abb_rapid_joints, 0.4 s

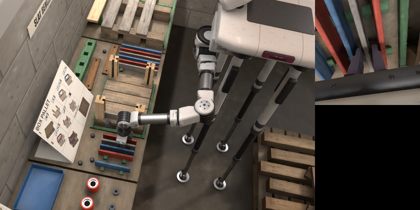R joints -100 89 104 93 92 77 7, 551 441 49, -1 0 -100, 0 -100 0, 20. Torso joints 690. Base. Camera 413 1268 1583, 0 -59 -81, -98 -17 12
MoveAbsJ [-100.2,89.3,103.6,92.6,91.7,76.8,7.2], vmax, fine, tool0;
g_MoveTo 19.9;
Set_torso [689.9];
Set_base [0.0,0.0,0.0];

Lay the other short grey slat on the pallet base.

MoveAbsJ [-100.3,89.4,103.4,92.7,91.5,76.9,7.2], vmax, fine, tool0;
g_MoveTo 0.0;
Set_base [0.0,-0.2,0.0];
